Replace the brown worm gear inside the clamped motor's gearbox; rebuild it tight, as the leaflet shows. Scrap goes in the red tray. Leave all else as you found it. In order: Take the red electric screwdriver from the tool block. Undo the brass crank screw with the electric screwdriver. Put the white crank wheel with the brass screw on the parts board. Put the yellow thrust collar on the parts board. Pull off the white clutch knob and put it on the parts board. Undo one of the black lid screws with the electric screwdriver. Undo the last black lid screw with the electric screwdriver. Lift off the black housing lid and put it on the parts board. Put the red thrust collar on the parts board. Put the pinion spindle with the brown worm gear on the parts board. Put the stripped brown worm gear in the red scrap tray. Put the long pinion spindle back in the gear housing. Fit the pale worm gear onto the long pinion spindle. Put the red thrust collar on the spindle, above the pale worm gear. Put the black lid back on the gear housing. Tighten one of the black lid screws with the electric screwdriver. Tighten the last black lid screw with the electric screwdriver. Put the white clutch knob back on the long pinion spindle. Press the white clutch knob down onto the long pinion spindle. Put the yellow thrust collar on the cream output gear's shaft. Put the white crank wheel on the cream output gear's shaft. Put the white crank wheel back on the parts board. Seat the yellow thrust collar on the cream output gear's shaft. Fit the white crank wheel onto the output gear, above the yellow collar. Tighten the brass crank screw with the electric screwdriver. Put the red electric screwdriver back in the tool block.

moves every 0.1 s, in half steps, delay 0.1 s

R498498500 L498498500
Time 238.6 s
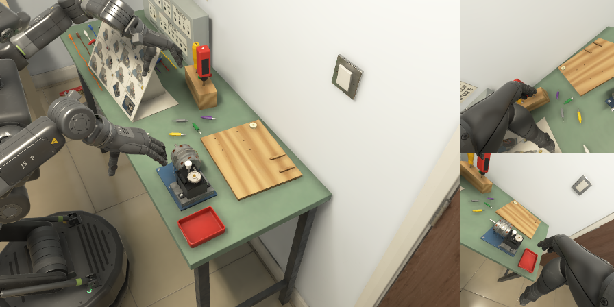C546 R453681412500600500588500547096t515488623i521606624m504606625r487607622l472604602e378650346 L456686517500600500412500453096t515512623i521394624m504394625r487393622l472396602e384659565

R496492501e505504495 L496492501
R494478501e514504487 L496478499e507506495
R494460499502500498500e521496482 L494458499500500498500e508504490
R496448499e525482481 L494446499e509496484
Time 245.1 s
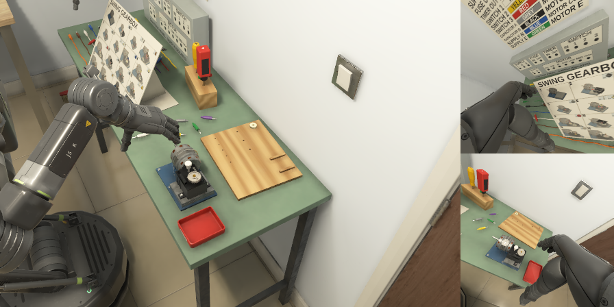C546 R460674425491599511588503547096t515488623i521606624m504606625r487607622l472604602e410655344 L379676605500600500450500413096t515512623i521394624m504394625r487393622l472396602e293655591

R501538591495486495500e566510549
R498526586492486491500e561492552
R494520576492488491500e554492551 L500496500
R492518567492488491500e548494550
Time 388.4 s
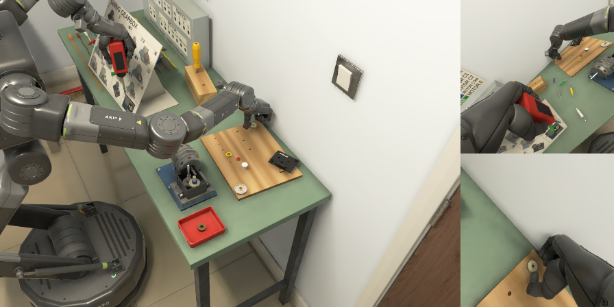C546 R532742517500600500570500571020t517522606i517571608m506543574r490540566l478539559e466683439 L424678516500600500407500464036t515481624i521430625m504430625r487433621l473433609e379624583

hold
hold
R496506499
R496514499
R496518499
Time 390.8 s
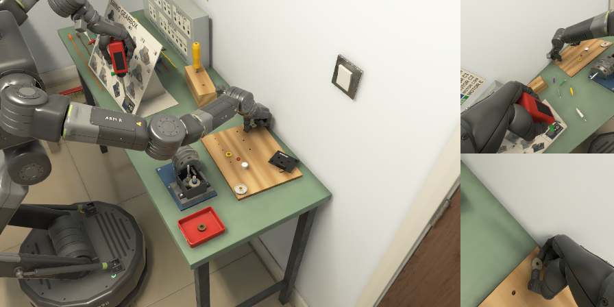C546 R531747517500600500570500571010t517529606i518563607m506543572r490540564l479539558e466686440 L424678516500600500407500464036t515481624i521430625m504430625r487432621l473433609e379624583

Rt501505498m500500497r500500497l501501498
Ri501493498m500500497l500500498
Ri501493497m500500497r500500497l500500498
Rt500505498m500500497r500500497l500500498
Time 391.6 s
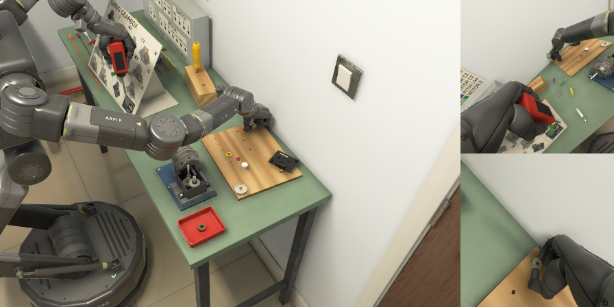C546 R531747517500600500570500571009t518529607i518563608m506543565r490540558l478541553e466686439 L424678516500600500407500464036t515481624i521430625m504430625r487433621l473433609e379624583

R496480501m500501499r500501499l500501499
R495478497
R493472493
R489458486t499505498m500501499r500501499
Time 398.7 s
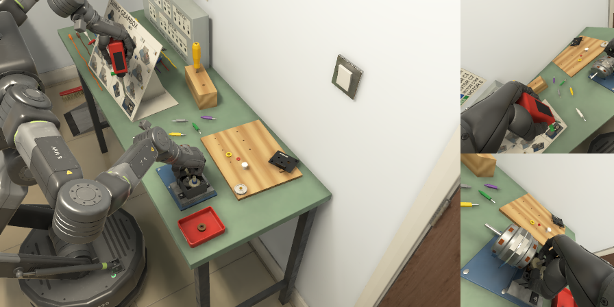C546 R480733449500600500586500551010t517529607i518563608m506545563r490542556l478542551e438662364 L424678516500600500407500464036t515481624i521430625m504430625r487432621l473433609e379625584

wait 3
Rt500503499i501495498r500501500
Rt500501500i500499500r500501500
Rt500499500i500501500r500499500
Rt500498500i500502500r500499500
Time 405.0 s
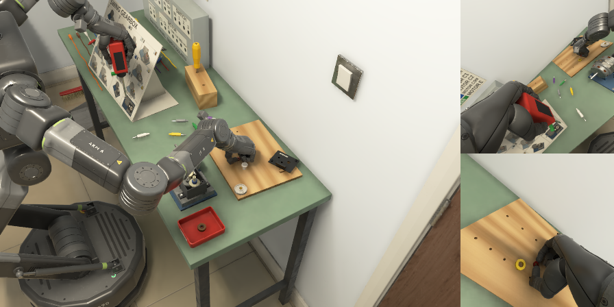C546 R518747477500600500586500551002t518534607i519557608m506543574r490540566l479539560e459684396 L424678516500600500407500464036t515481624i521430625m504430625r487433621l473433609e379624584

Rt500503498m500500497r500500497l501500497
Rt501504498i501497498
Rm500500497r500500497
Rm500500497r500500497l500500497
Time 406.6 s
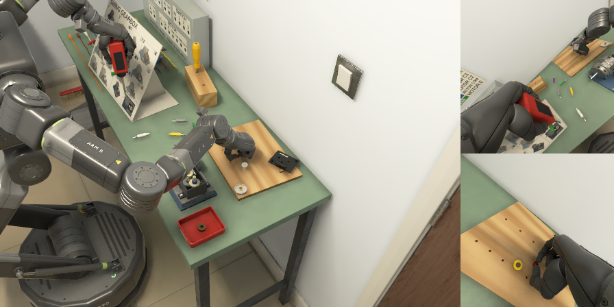C546 R517742476500600500586500551002t518534606i518557608m506544564r490542558l478541552e459682395 L424678516500600500407500464036t515481624i521430625m504430625r487432621l473433609e379624584

R465424476
R455416468
R441420454
R424436443
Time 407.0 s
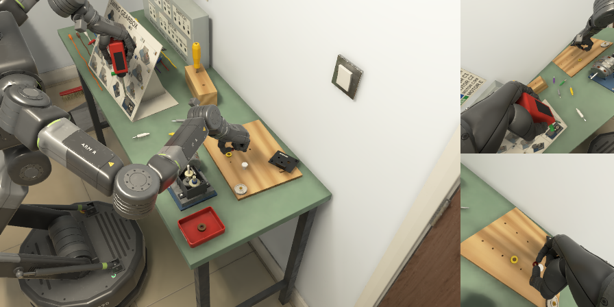C546 R511729471501600500586499551002t518534606i518557608m506544564r490542558l478541552e456677387 L424678516500600500407500464036t515481624i521430625m504430625r487432621l473433609e379624584

R412460435
R405480430
R410494433
R420498442
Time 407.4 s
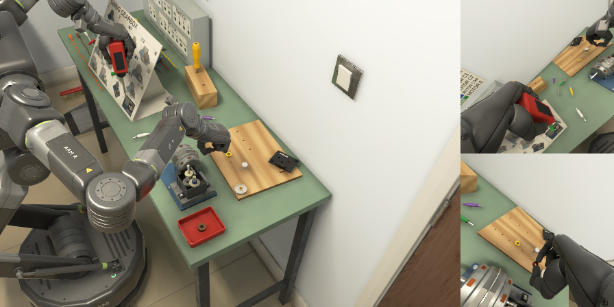C546 R496720459501600500586499551002t518534606i518557608m506544564r490542558l478541552e447668372 L424678516500600500407500464036t515481624i521430625m504430625r487432621l473433609e379625584

R437504455
R453506466
R474510480
R489512494
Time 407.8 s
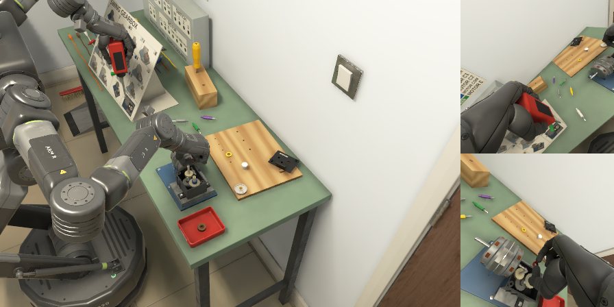C546 R483721449501600500586499551002t518534606i518557608m506544564r490542558l478541552e436659363 L424678516500600500407500464036t515481624i521430625m504430625r487433621l473433609e379625584

R498510500
hold
hold
hold
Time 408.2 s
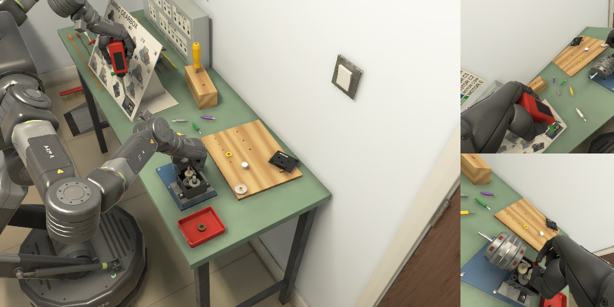C546 R482723448500600500586500551002t518534606i518557608m506544564r490542558l478541552e435659362 L424678516500600500407500464036t515481624i521430625m504430625r487432621l473433609e379625584

hold
Rt501504499i501495498
hold
R499498504
hold
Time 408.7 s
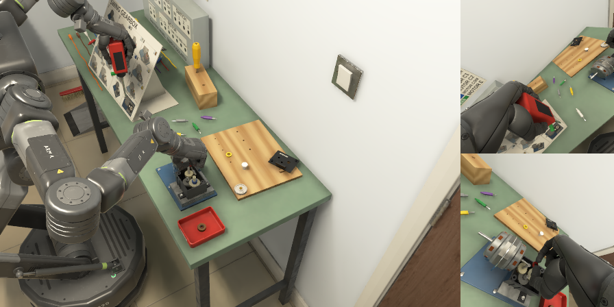C546 R482723448500600500586500551002t518534607i519556608m506544564r490542558l478541552e435659362 L424678516500600500407500464036t515481624i521430625m504430625r487432621l473433609e379624584

hold
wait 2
R495500505498500498500
R493502507497500496500
R489504508497500494500
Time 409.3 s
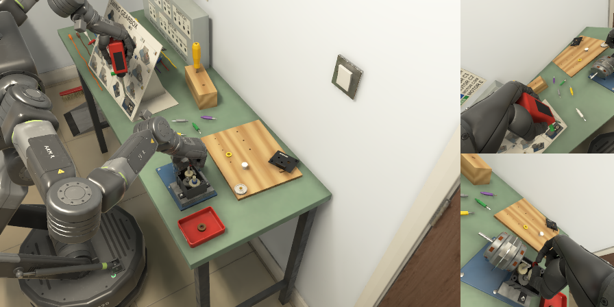C546 R482723448501600500586500551002t518534607i519556608m506544564r490542558l478541552e436659363 L424678516500600500407500464036t515481624i521430625m504430625r487432621l473433609e379624584

R493504505497500494500
R494502503
R498502500498500500500
R498502500
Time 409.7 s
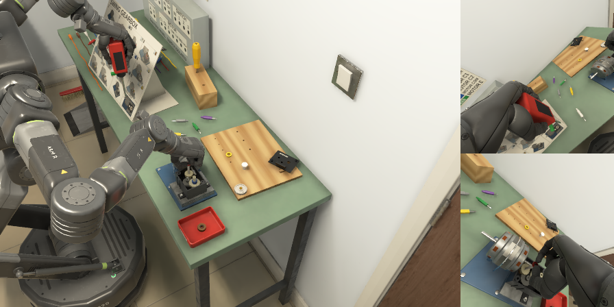C546 R481724450504600498586498551002t518534607i519556608m506544564r490542558l478541552e437660363 L424678516500600500407500464036t515481624i521430625m504430625r487432621l473433609e379625584

R498502502
R498502502
R498502500
R498504500
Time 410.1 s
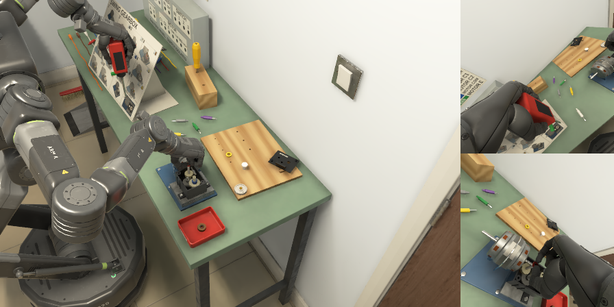C546 R481725449503600497586499551002t518534607i519556608m506544564r490542558l478541552e437660363 L424678516500600500407500464036t515481624i521430625m504430625r487432621l473433609e379625584

R498506500
R498508502
R498510502
R498510502
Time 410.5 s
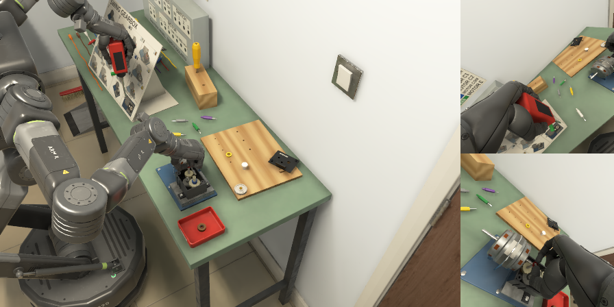C546 R480726449503600497586499551002t518534607i519556608m506544564r490542558l478541552e437661364 L424678516500600500407500464036t515481624i521430625m504430625r487432621l473433609e379624584

R498510502
R498510500
R500510500
R500510500
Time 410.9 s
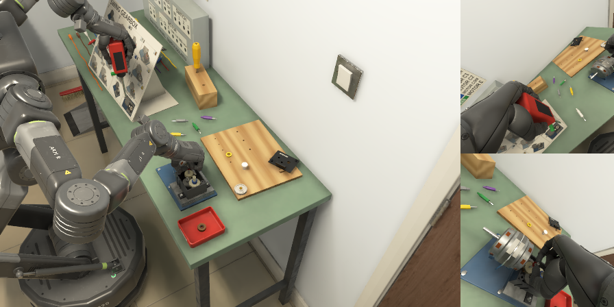C546 R480729450503600497586499551002t518534607i519556608m506544564r490542558l478541552e437662364 L424678516500600500407500464036t515481624i521430625m504430625r487432621l473433609e379625584

R498510502
R498510502
R498510500
R498510500
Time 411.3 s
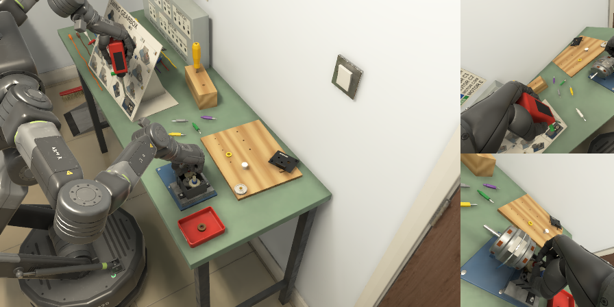C546 R480731449503600497586499551002t518534607i519556608m506544564r490542558l478541552e438662364 L424678516500600500407500464036t515481624i521430625m504430625r487432621l473433609e379625584

R498508500
hold
hold
R498498502
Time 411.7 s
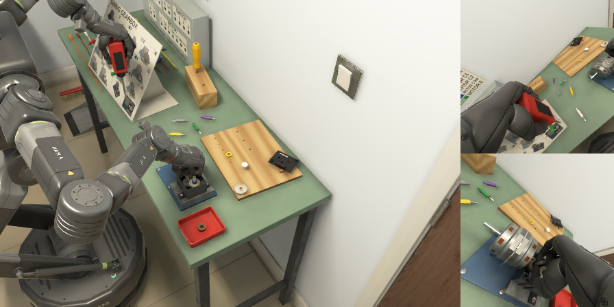C546 R481733449503600497586499551002t518534607i519556608m506544564r490542558l478541552e438663364 L424678516500600500407500464036t515481624i521430625m504430625r487432621l473433609e379625584

hold
hold
hold
Rt500503499i500498499
Rt500501500i500499500
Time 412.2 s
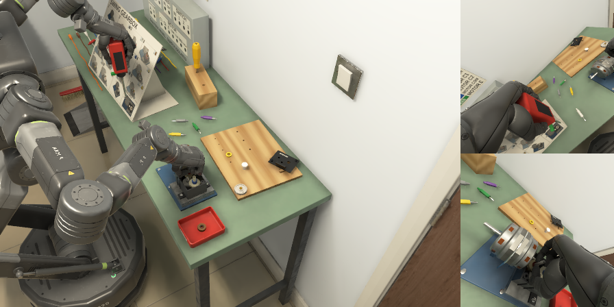C546 R480733449503600497586499551002t518534607i519556608m506544564r490542558l478541552e438663365 L424678516500600500407500464036t515481624i521430625m504430625r487432621l473433609e379625584

Rt500499500i500501500
Rt500498500i500502500
Rt500497500i500503500
Rt500494500i499508500m500499503r500500502l500500502
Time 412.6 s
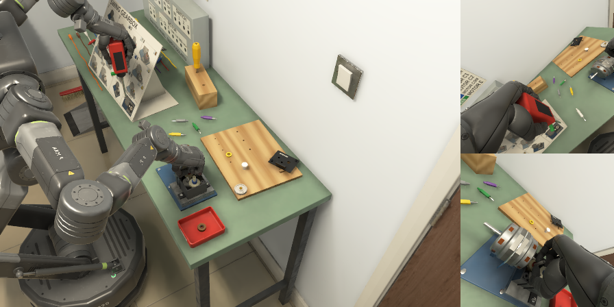C546 R480733449503600497586499551003t518533607i519557608m506544564r490542558l478541552e438663365 L424678516500600500407500464036t515481624i521430625m504430625r487432621l473433609e379625584

Rt500494501i499508500m500500506r500499504l500500503
Rt499496500m500499507l500499503
Ri499504500m500500506l500500503
Rm500500504r500500502l500500502
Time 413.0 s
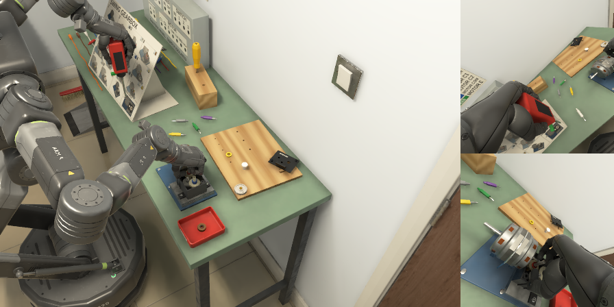C546 R480733449503600497586499551012t518527607i518565608m506544570r490541561l478541555e438663365 L424678516500600500407500464036t515481624i521430625m504430625r487432621l473433609e379624584

Rt500500499r500500502l500500502
Ri500502500r500500502
Rm500500501r500500502
R500496502i500502500r500500502l501500501
R500492502r500500502 Lt503462487i500522493m499513495
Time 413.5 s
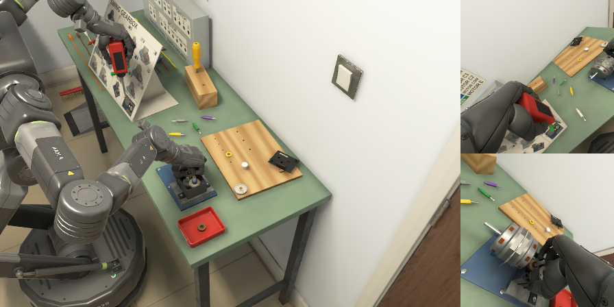C546 R480733449503600497586499551013t517527606i518566607m506544574r490541564l478540558e438663364 L424678516500600500407500464036t515481624i521430625m504430625r487432621l473433609e379625584

R498486502i499503500
R498476502i499501500l500499501
R498462500i500499500
R500446502
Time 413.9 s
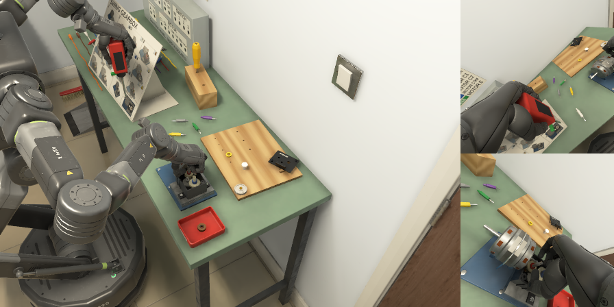C546 R480730450503600497586499551014t517527606i517568607m506544574r490541566l478540559e438662364 L424678516500600500407500464036t515481624i522430625m503430625r487433621l473433609e379625584

R507434503
R516436507
R532452510l501500500
R543472514
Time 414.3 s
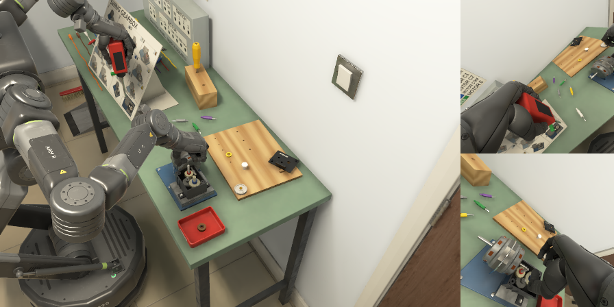C546 R483718450503600497586498551013t517527606i517567607m506544574r490541566l478539559e437660363 L424678516500600500407500464036t515481624i522430625m503430625r487433621l473433609e379624584

R541484513
R526490509
R511492506
hold
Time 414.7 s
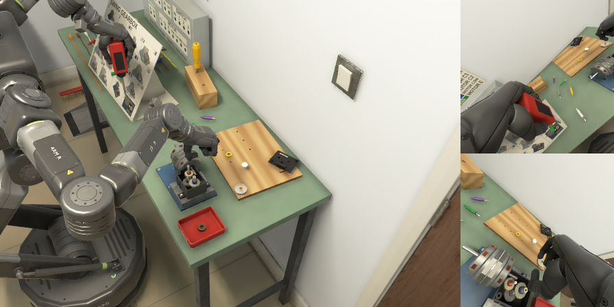C546 R490716452503600497586499551013t517527606i517567607m506544574r490541566l479539559e440662366 L424678516500600500407500464036t515481624i522430625m503430625r487433621l473433609e379625584

hold
R498498500
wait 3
R498500500
hold
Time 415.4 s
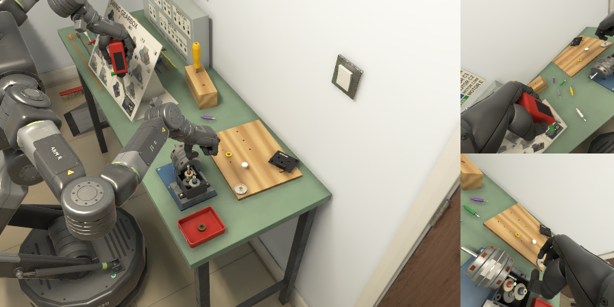C546 R490716452503600497586499551013t517527606i517567607m506544574r490541566l479539559e441663366 L424678516500600500407500464036t515481624i522430625m503430625r487433621l473433609e379625584

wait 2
Rt500500501i500500502
Rt501497506i499507509m499500508
Rt501483516i500521517m498508528
Rt499469517i504532515m499534546
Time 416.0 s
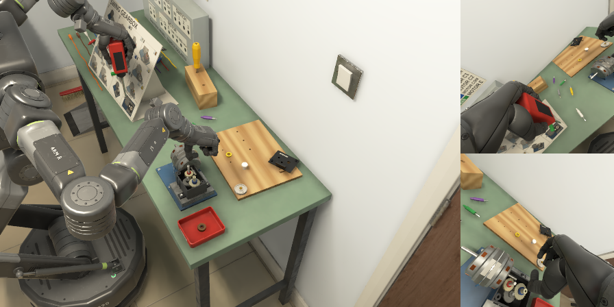C546 R490716452503600497586499551016t518526610i517571614m506543578r490541566l479539559e441663366 L424678516500600500407500464036t515481624i522430625m503430625r487433621l473433609e379625584

Rt499469512i504530507m500557542
Rt498476502i505515501m500548524
Rt498489498i504507498m502531504
Rt498495498m501514499
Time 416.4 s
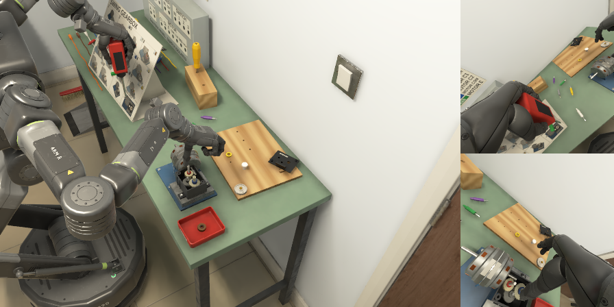C546 R490716452503600497586499551094t517491624i521604625m505596626r490541566l479539559e441663366 L424678516500600500407500464036t515481624i522430625m503430625r487433621l473433609e379625584

hold
hold
Rt500499500
R509498502500498500500t500511502i501497500m500493500
R523498506502494500500t500517502i501491500m500487500
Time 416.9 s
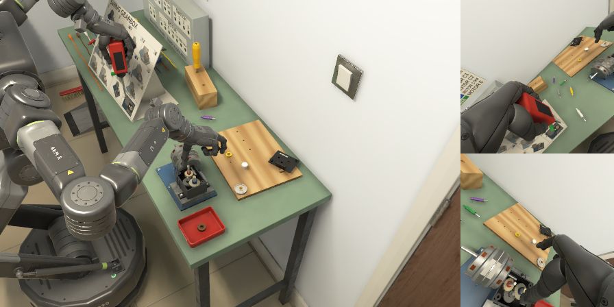C546 R490716452503600497586499551096t515488623i523602626m506606625r490541566l479539559e441663366 L424678516500600500407500464036t515481624i522430625m503430625r487433621l473433609e379625584

R545498512502490500500t500516501m500487500
R564500516502486498500t500511500m500488500e524510522
R577500518502484498500t500510500i500494499m500488501
R581500517504482497500t500513500i500490500m500488501
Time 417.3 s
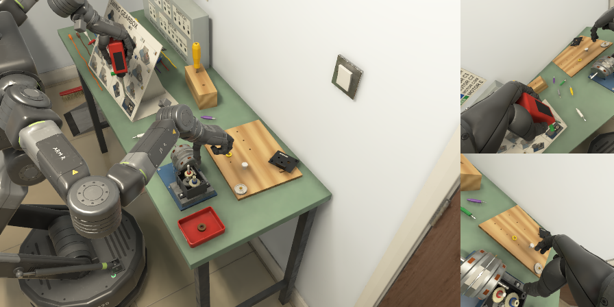C546 R498716454503600499583498556072t515505625i524592626m506592625r490541566l479539559e444665369 L424678516500600500407500464036t515481624i522430625m503430625r487433621l473433609e379624584

R579500518504482499500t500513500i500489500m500488500
R579498518504482499500t500510500i500490500m500487500
R579498520504482497500t500509500i500489500m500487500
R579500518504482497500t500509500i500488500m500487500
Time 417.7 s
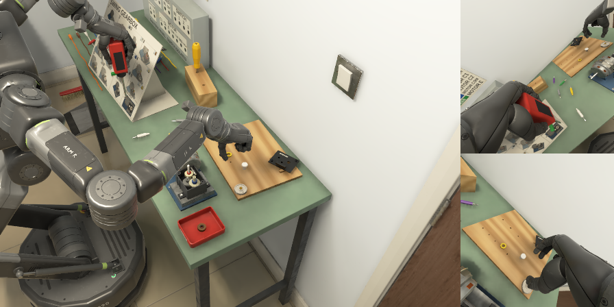C546 R514716458503600501575497566045t515519625i524581626m506577626r490541566l479539559e450668376 L424678516500600500407500464036t515481624i522430625m503430625r487433621l473433609e379624584

R577502518502484498500t500510500i500487500m500494500
R579504520502484498500t500504500m500494500
R575512520502486498500t500504500i500493500
R573522521502486498500t500503499i499497499m500496499
